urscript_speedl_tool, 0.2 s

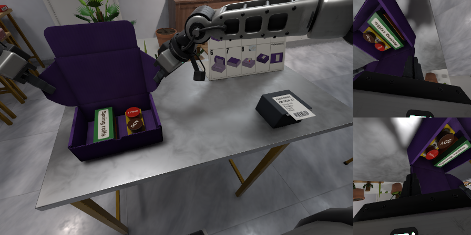R -58 279 439, -54 80 25, -50 -6 -86, 2. L -353 259 354, 23 91 34, -89 6 44, 2. Base. Camera 437, 0 73 69, 100 0 0

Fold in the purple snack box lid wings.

speedl(in_tool([-0.001, 0.060, 0.006, 0.68, 0.00, 0.83]), a=5) # right
rq_move(255) # right
speedl(in_tool([-0.007, -0.058, 0.003, -0.48, -0.03, -0.89]), a=5) # left
rq_move(255) # left
set_base([0.000, 0.000, 0.00])
